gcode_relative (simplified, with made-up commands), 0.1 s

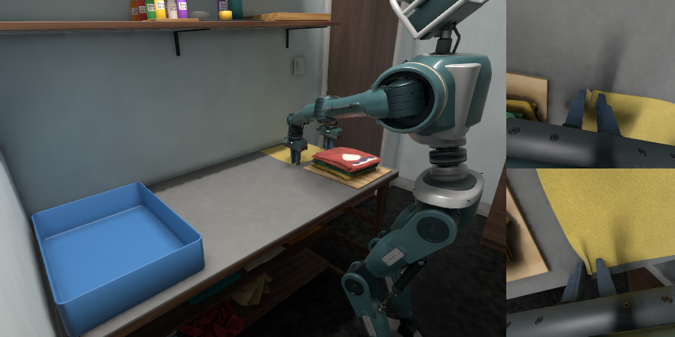R 524 -300 13, 4 -2 -100, 98 -18 4, 18. L 567 -51 14, 2 -7 -100, 98 -18 3, 18. Base. Camera -189 1084 570, 62 -68 -40, -75 -66 -4

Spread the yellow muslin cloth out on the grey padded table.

T1 G91 G1 X0.8 Y0.0 Z-0.5 A0.0 B0.0 C0.0 S15.7
T2 G91 G1 X1.1 Y0.0 Z0.0 A-0.6 B-0.2 C0.0 S16.7
